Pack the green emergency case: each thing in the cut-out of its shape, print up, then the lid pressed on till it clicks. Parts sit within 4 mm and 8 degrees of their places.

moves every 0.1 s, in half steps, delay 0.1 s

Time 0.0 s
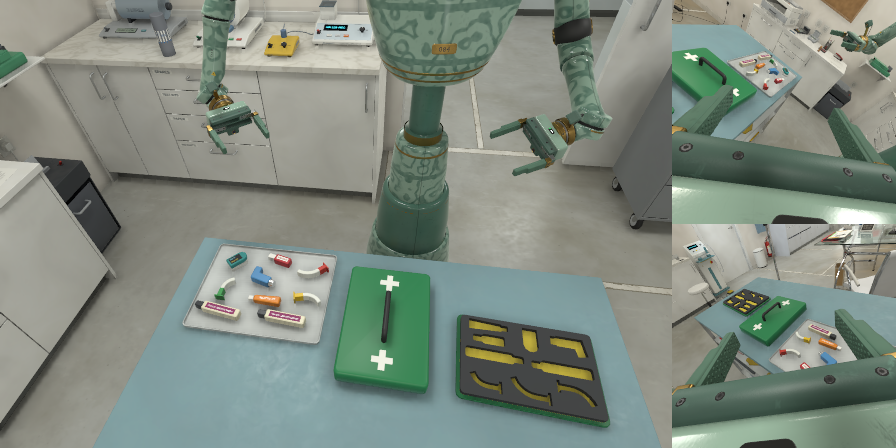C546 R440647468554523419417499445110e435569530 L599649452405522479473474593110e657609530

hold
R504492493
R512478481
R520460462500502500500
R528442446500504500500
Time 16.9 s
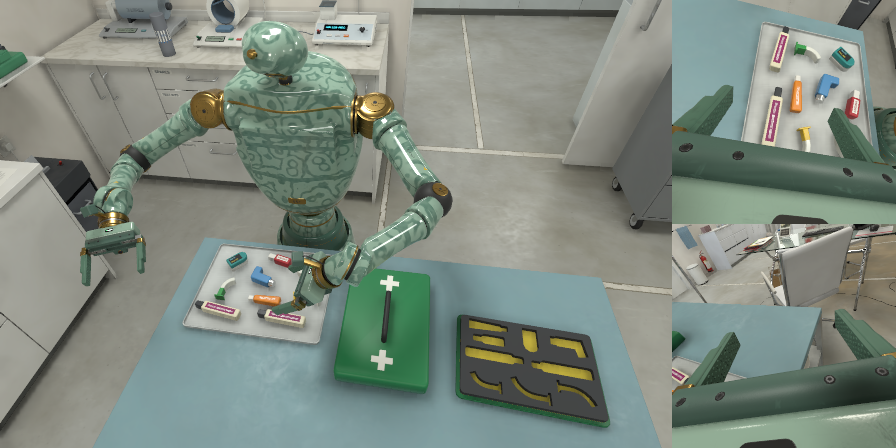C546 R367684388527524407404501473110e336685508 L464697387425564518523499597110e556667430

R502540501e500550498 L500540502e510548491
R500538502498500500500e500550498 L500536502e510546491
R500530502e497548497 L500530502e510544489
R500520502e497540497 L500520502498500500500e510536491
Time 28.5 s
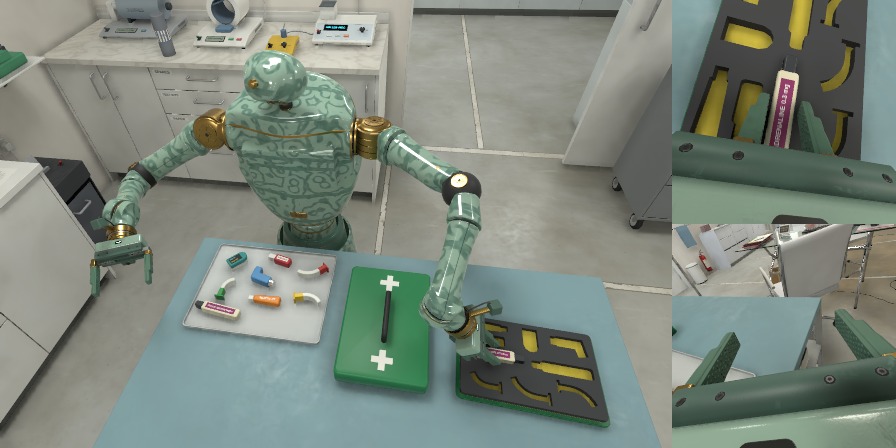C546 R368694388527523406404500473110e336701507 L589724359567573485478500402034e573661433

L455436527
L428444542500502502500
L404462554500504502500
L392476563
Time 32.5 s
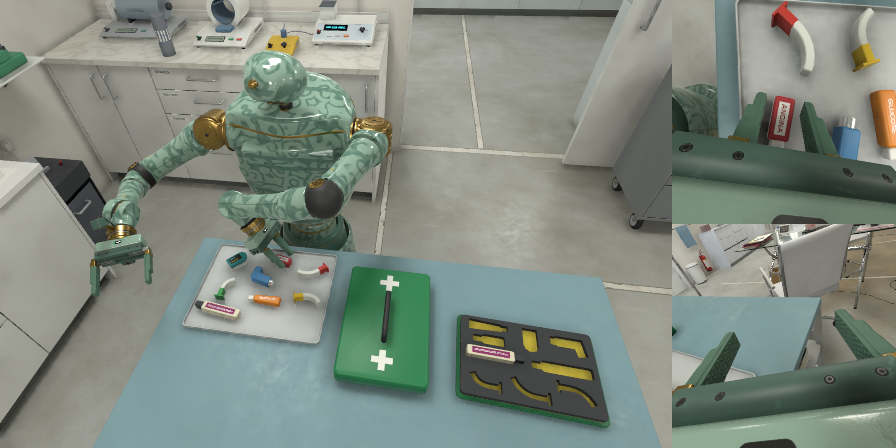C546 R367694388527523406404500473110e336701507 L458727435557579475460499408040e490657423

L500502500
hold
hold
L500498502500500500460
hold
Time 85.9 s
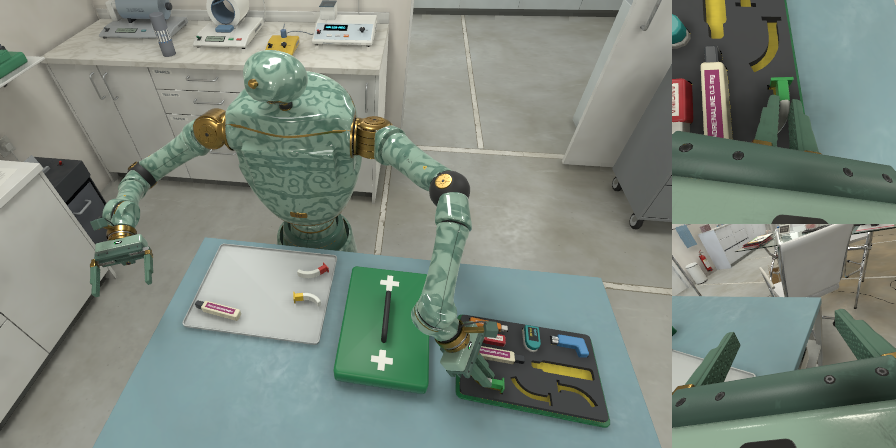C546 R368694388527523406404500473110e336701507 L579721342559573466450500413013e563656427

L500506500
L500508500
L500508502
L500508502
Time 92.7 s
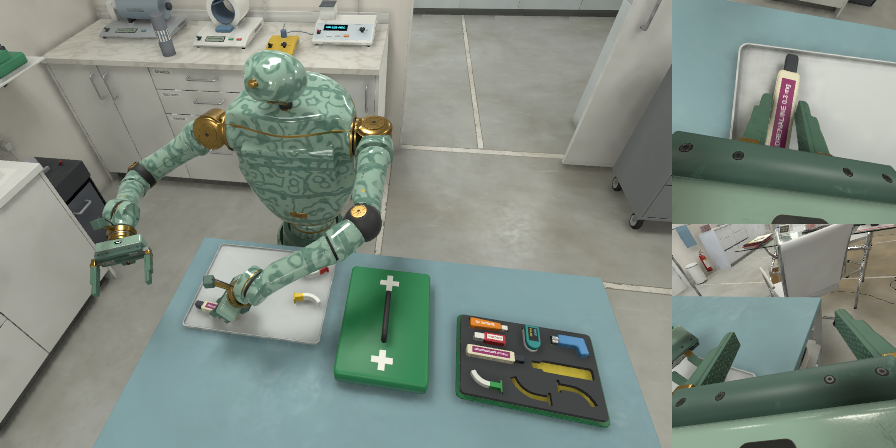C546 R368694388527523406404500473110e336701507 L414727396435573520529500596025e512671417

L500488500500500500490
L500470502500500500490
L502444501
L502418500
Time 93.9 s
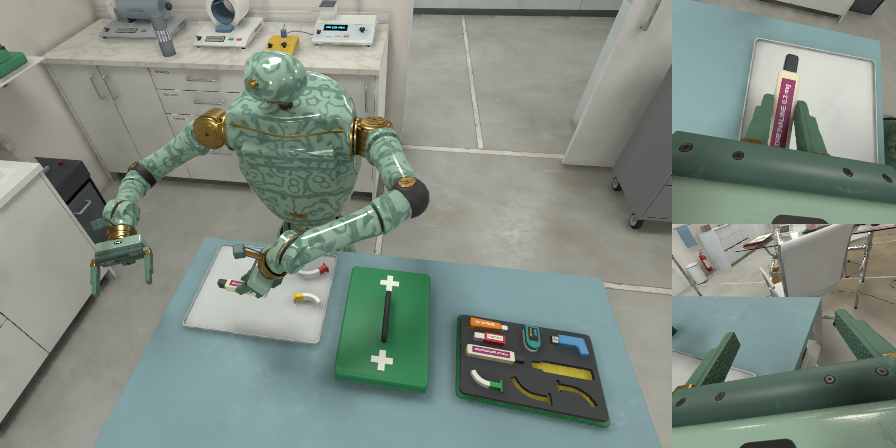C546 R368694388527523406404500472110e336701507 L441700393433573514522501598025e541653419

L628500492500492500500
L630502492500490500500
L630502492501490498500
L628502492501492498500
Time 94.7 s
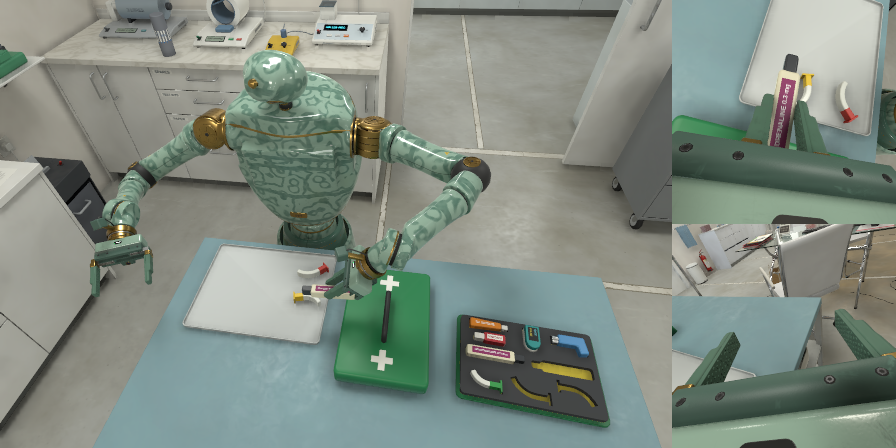C546 R368694388527523406404500472110e336701507 L494700389431573505508501600025e580656440

L627502490502492500500e542504556
L627502490500490500500e537508553
L626502493500490498500e529506544
L617502492500492498500
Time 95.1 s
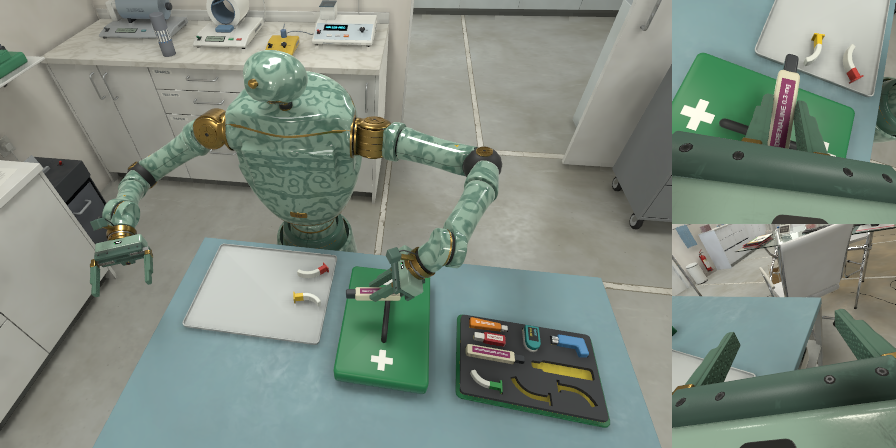C546 R368694388527523406404500472110e336701507 L520700387431573500501500600025e589657452

L595502494502494500500
L569504496502494500500
L545504498
L527502500
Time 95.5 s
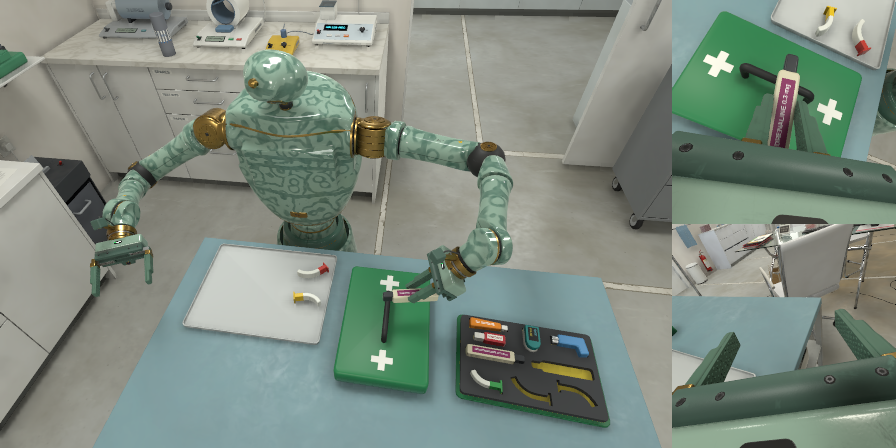C546 R368694388527523406404500473110e336701507 L540700385431573497496500600025e593658458

L512500499
L504500499
hold
hold
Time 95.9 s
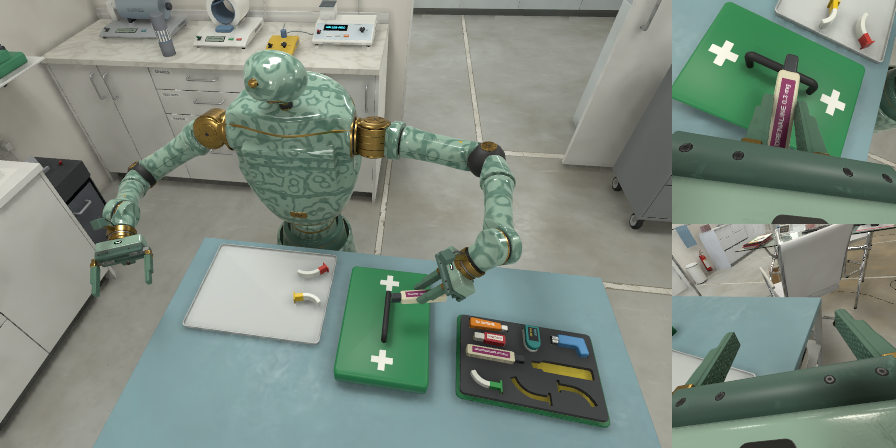C546 R368694388527523406404500473110e336701507 L544700385432573497495500600025e593659458

hold
B500501500
B499505498
B498512497
B498518495
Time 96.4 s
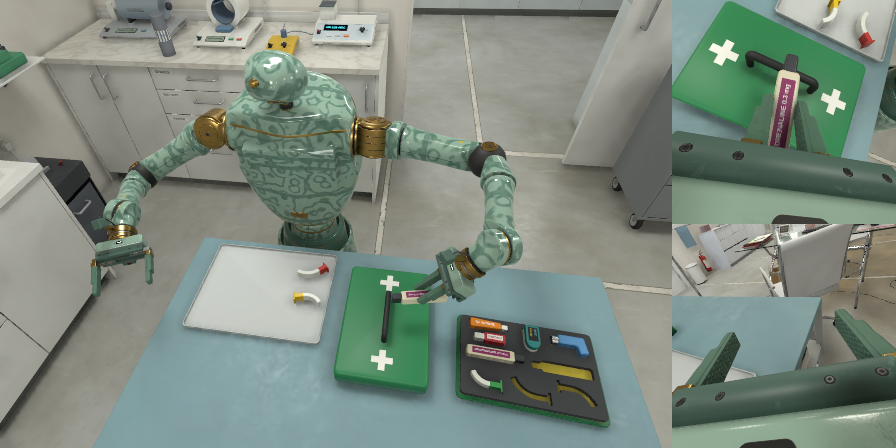C546 R368694388526523406404500473110e336701507 L544700384432573497496500600025e593659458

B497524493
B497530491
B496535490
B495540489
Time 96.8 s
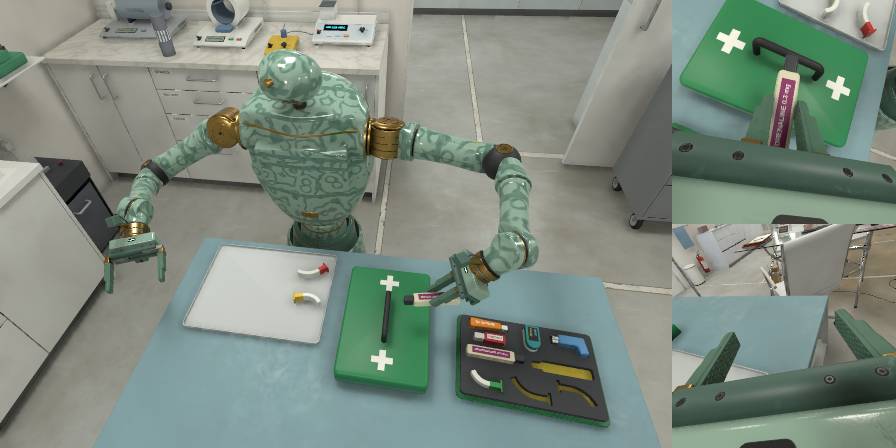C546 R376694390524523406403500475110e346701509 L552700382432573498498500600025e602659455

B494545487
B494550486
B494553485
B494556485
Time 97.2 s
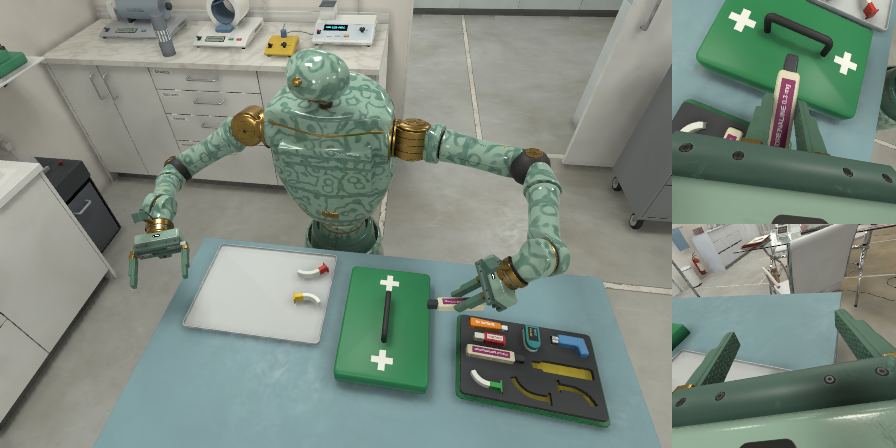C546 R391694393521523405402500479110e364701513 L566700378432573501502500600025e618659449

B494558484
B493559483
B493561483
L500498502 B493562483
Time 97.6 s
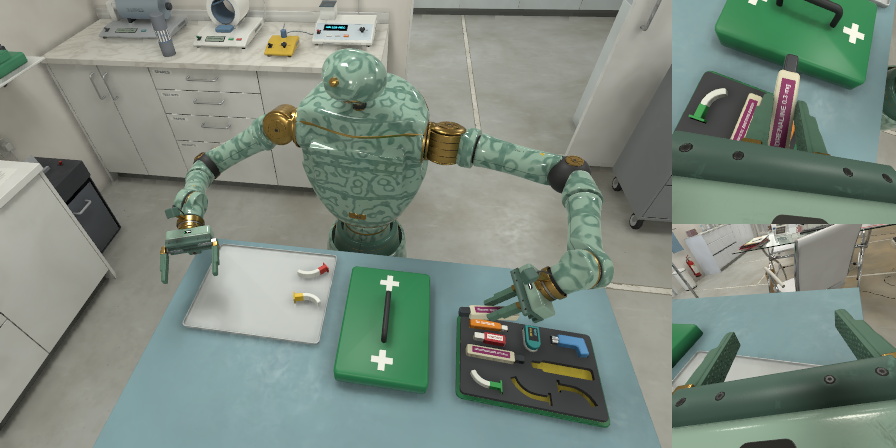C546 R409694395516523404401500483110e387701517 L583700372432573504506500600025e638659441

B493561482
B493560483
B494559483
B494556484
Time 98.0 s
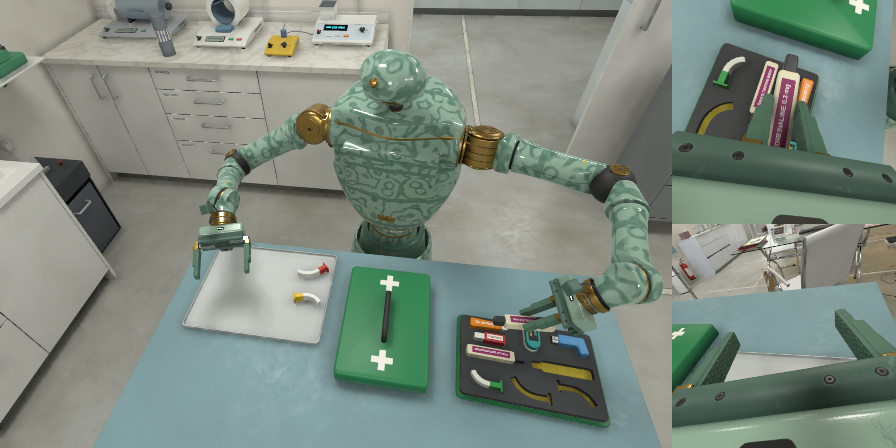C546 R428694397511523403401500488110e413701519 L601700365432573508511500599025e659659431

B494553485
B494550486
B494546487
B495541489
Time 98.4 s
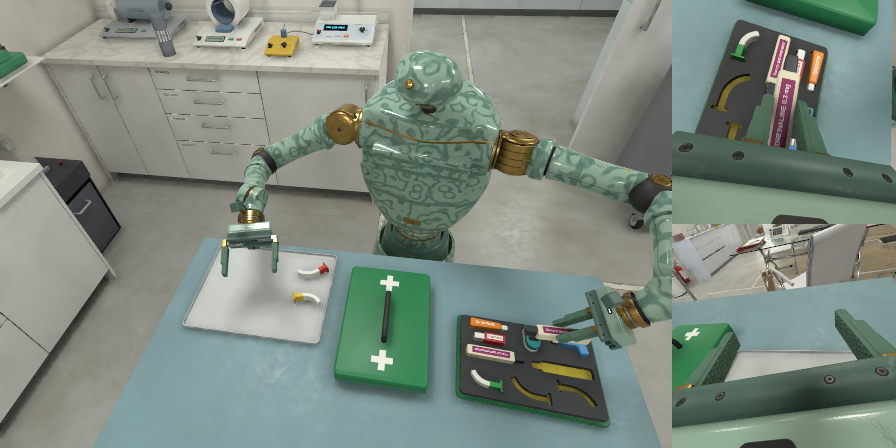C546 R445694398507523403400500493110e435701521 L616700358433573511516500599025e677659421

B496536490
B496530491
B497525493
B498519495
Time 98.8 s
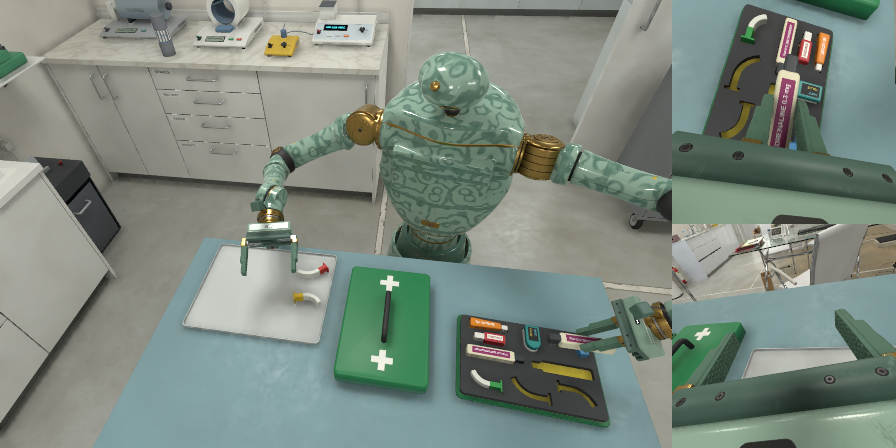C546 R455694398504523403400500496110e451701521 L626700354433573513519500598025e690659414

B499513497
hold
hold
hold
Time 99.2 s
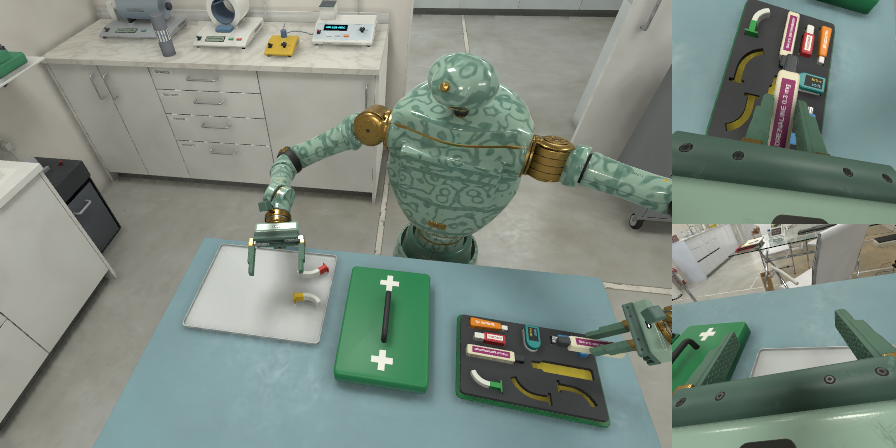C546 R459694397503523403400500496110e456701521 L629700352433573513519500598025e694659412

hold
hold
L485500497500502500500
L472504494500504500500
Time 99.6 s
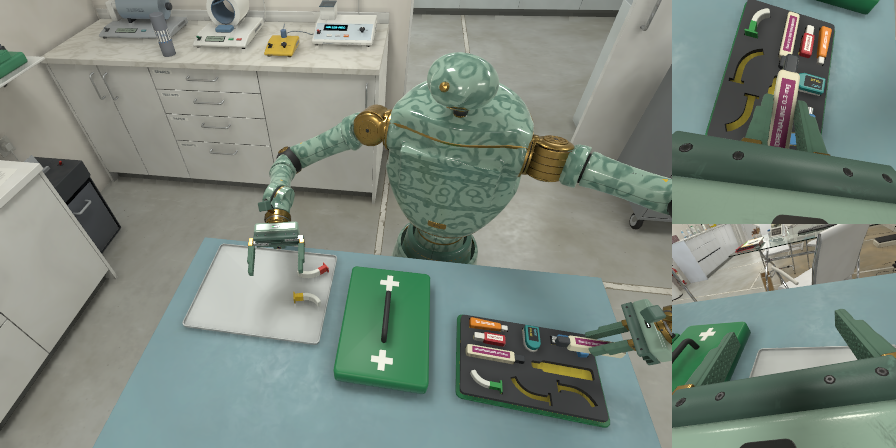C546 R459694397504523403400500496110e456701521 L629700352433573513519500598025e694659412

L471532492
L485560495
L494576499
L500574500
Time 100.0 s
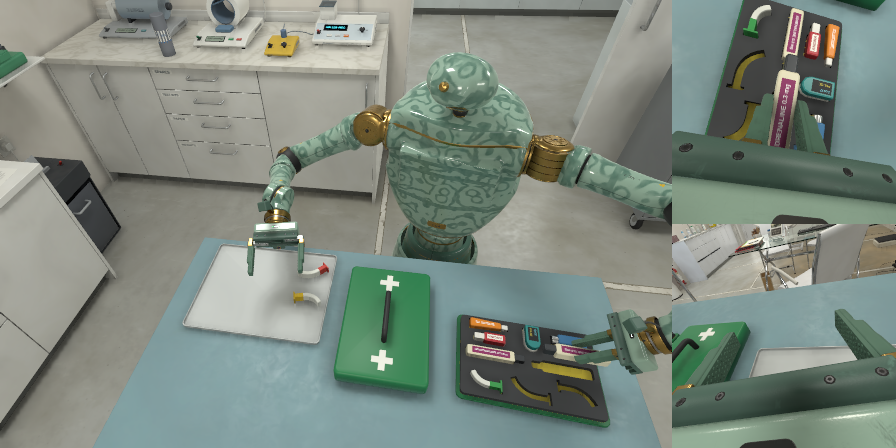C546 R459694397504523403400500496110e456701521 L624709351433573515521500598025e691660408

L500558500
L500538502
L500520502
L500510502
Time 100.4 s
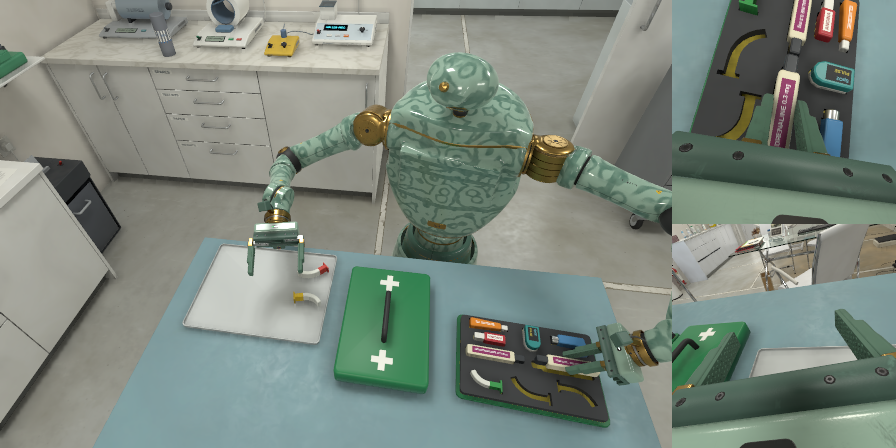C546 R459694397504523403400500496110e456701521 L623720351433573515521500598025e690664407

L500504500
hold
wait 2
L500500502
L500502502500502500500
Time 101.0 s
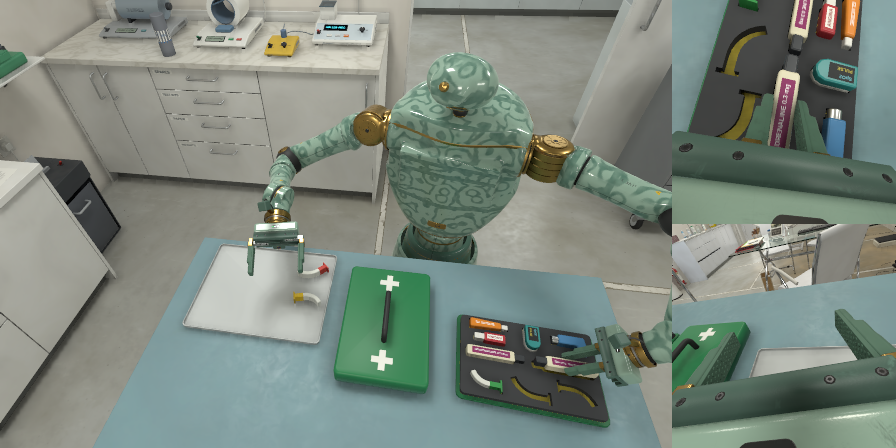C546 R459694398504523403400500496110e456701521 L623721351433573514521500598025e690664407

L500504502
L500506502
L500508502
L500508500
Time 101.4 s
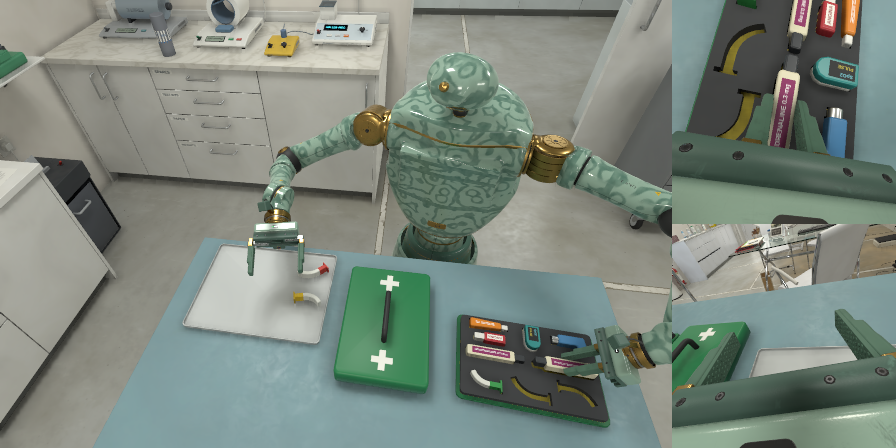C546 R459694398504523403400500496110e456701521 L623722351433573515522500598025e689664407

L500506500
L500506502
L502508501
L502508501
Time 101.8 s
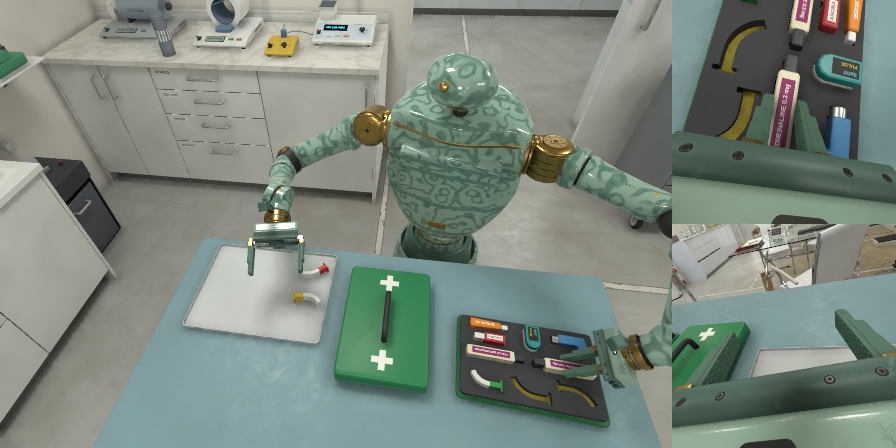C546 R459694398504523403400500496110e456701521 L623724351433573515522500598025e689665406

L500506500
hold
hold
L500498500
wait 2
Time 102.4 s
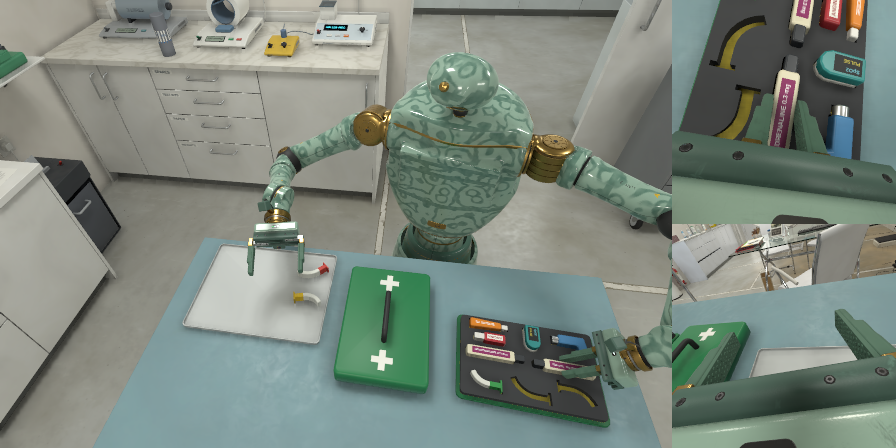C546 R459694398504523403400500496110e456701521 L623725351433573515522500598025e689665406

L500498502
R497494503502500500500 L500498502500500500510
R487484507510500500500 L500500502500500500509
R475470514519500502500 L500492500
R458454520530500503500 L500474500
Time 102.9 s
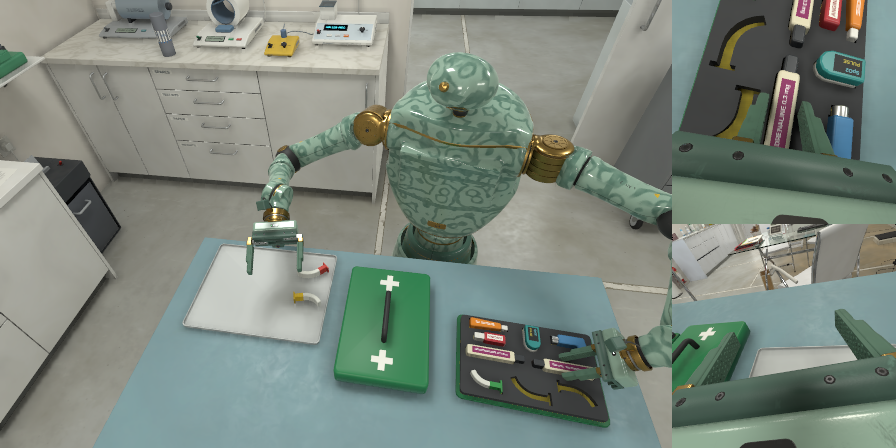C546 R458693398504526403400501496110e455698521 L623725351433573515522500598034e689665406

R445444528540500503500 L491454504500498500500
R440438533544500502500 L469438518500496500500
R444444532540500503500 L441436530500494500500
R459460524531500501500 L414450545500492498500
